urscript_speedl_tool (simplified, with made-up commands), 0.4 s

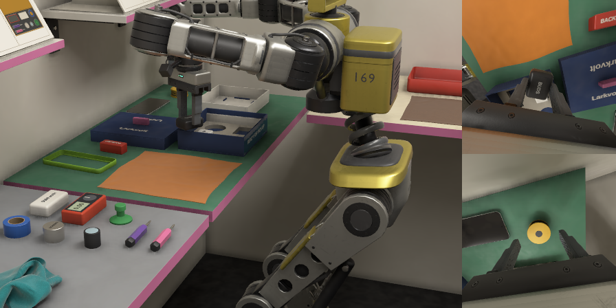R -156 578 2272, 0 100 0, 33 0 94, 78. L -98 554 1778, -1 100 -1, -65 0 76, 43. Base. Camera 639, 0 34 94, 100 0 0

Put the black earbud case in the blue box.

right: speedl(in_tool([0.000, 0.000, 0.000, 0.00, 0.00, 0.00]), a=5)
right: rq_move(74)
left: speedl(in_tool([-0.234, 0.004, -0.006, 0.00, -0.01, -0.69]), a=5)
left: rq_move(167)
set_base([0.000, 0.000, 0.000])
